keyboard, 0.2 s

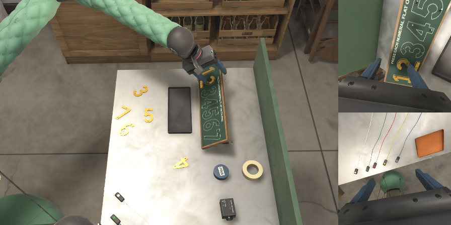R -203 892 176, 0 100 0, -8 0 -100, 110. L 129 985 821, 57 82 -1, -82 57 0, 72. Camera 1071, -3 83 56, 100 3 0

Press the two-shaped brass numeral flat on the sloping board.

L> d3 f4
